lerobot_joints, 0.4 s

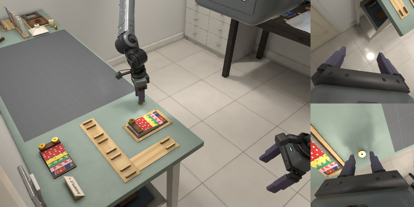R joints 12 64 -69 110 -42 -41 -52, 205 -317 44, 0 0 -100, -31 -95 0, 44. L joints -43 100 -39 129 17 -15 -132, 199 347 173, 36 -32 -88, -69 -73 -1, 94. Torso joints 638. Base. Camera 730 524 830, -45 -62 -64, -80 60 -2
{"right_j1.pos": 11.5, "right_j2.pos": 63.8, "right_j3.pos": -69.1, "right_j4.pos": 109.6, "right_j5.pos": -41.9, "right_j6.pos": -41.4, "right_j7.pos": -52.1, "right_grip.pos": 47, "left_j1.pos": -43.1, "left_j2.pos": 99.5, "left_j3.pos": -39.0, "left_j4.pos": 128.8, "left_j5.pos": 16.7, "left_j6.pos": -14.6, "left_j7.pos": -131.5, "left_grip.pos": 100, "t1.pos": 638.5, "forward.pos": 0.0, "left.pos": 0.0, "turn_left.pos": 0.0}

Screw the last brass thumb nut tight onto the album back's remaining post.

{"right_j1.pos": 11.2, "right_j2.pos": 61.7, "right_j3.pos": -70.5, "right_j4.pos": 105.6, "right_j5.pos": -38.5, "right_j6.pos": -40.8, "right_j7.pos": -58.0, "right_grip.pos": 47, "left_j1.pos": -43.1, "left_j2.pos": 99.5, "left_j3.pos": -39.0, "left_j4.pos": 128.8, "left_j5.pos": 16.6, "left_j6.pos": -14.6, "left_j7.pos": -131.6, "left_grip.pos": 100, "t1.pos": 638.5, "forward.pos": 0.0, "left.pos": -0.2, "turn_left.pos": 0.0}
